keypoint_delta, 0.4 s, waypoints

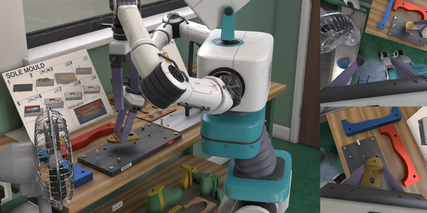R -153 816 1730, -31 94 -12, -36 0 93, 70. L -97 528 1372, 0 100 0, 26 0 97, 128. Base. Camera 887, 0 38 93, 100 1 0

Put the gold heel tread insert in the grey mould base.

R484513478546499499493499440 L500500500 B500500500
